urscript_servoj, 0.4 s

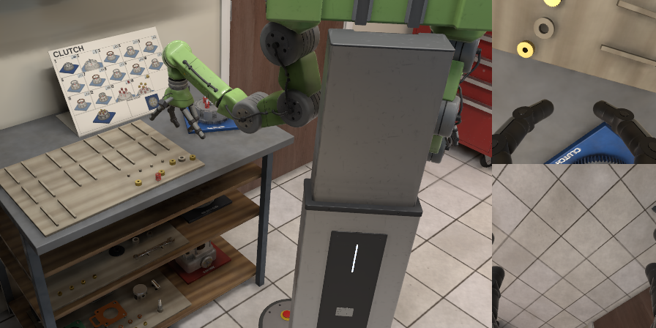R joints 20 -36 60 95 105 165 -6, 349 -297 86, 0 0 -100, 0 100 0, 126, tips 18 -74 147, 18 74 147, -18 74 147, -18 -74 147. L joints 55 -19 68 64 119 150 -56, 305 521 97, 1 0 -100, 49 87 0, 126, tips 18 102 130, 18 -104 128, -18 -26 146, -18 26 147. Torso joints 733. Base. Camera -1206 246 976, 83 3 -55, 6 -100 3
servoj([0.3557, -0.6346, 1.0462, 1.6534, 1.8272, 2.8807, -0.0992]) # right
rq_move(0) # right
set_thumb([0.018, -0.074, 0.147]) # right
set_index([0.018, 0.074, 0.147]) # right
set_middle([-0.018, 0.074, 0.147]) # right
set_ring([-0.018, -0.074, 0.147]) # right
servoj([0.9684, -0.3255, 1.1947, 1.1149, 2.0720, 2.6151, -0.9848]) # left
rq_move(0) # left
set_thumb([0.018, 0.102, 0.130]) # left
set_index([0.018, -0.104, 0.128]) # left
set_middle([-0.018, -0.026, 0.146]) # left
set_ring([-0.018, 0.026, 0.147]) # left
set_torso([0.733])
set_base([0.000, 0.000, 0.0000])

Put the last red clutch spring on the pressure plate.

servoj([0.3553, -0.6324, 1.0421, 1.6545, 1.8281, 2.8802, -0.0980]) # right
servoj([1.2168, -0.4374, 1.2346, 1.1542, 2.1182, 2.5431, -1.1962]) # left
set_thumb([0.018, 0.102, 0.129]) # left
set_index([0.018, -0.105, 0.126]) # left
set_middle([-0.018, -0.027, 0.146]) # left
set_ring([-0.018, 0.027, 0.147]) # left
set_base([0.000, 0.000, -0.0001])
